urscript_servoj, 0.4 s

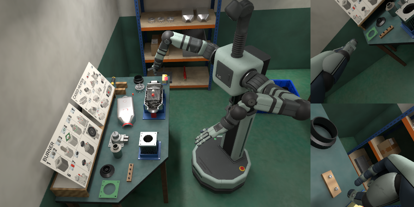R joints 118 35 -31 97 18 4 57, 308 -628 907, 0 0 -100, -19 -98 0, 3, tips 13 26 104, 14 48 104, 5 37 62, -9 34 55. L joints 152 74 49 118 68 -6 -60, 453 328 1154, -1 0 -100, -97 26 1, 25, tips 46 -87 63, 22 -121 81, 4 -129 85, -15 -122 82. Torso joints 822. Base. Camera 959 849 2060, -29 -67 -68, -89 45 -7
servoj([2.0582, 0.6098, -0.5384, 1.6858, 0.3201, 0.0650, 1.0000]) # right
rq_move(244) # right
set_thumb([0.013, 0.026, 0.104]) # right
set_index([0.014, 0.048, 0.104]) # right
set_middle([0.005, 0.037, 0.062]) # right
set_ring([-0.009, 0.034, 0.055]) # right
servoj([2.6546, 1.2883, 0.8606, 2.0615, 1.1799, -0.1056, -1.0517]) # left
rq_move(175) # left
set_thumb([0.046, -0.087, 0.063]) # left
set_index([0.022, -0.121, 0.081]) # left
set_middle([0.004, -0.129, 0.085]) # left
set_ring([-0.015, -0.122, 0.082]) # left
set_torso([0.822])
set_base([0.000, 0.000, 0.0000])

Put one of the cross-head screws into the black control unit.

servoj([1.7408, 0.7150, -0.3299, 1.3269, 0.4208, -0.1958, 1.2271]) # right
rq_move(236) # right
set_index([0.013, 0.053, 0.105]) # right
set_middle([0.005, 0.036, 0.063]) # right
set_ring([-0.009, 0.034, 0.056]) # right
servoj([2.6550, 1.2889, 0.8603, 2.0615, 1.1809, -0.1058, -1.0524]) # left
set_thumb([0.047, -0.088, 0.063]) # left
set_index([0.022, -0.122, 0.080]) # left
set_ring([-0.015, -0.121, 0.082]) # left
set_base([0.000, 0.000, 0.0002])
